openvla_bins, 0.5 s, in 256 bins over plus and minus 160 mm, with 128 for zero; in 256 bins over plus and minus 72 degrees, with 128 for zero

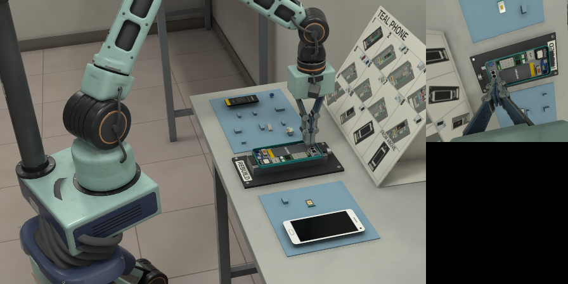R 230 -14 1481, 6 84 55, -98 16 -15, 0. Base. Camera 862, -5 -84 -54

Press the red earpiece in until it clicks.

129 135 133 128 128 128 1 128 128 128
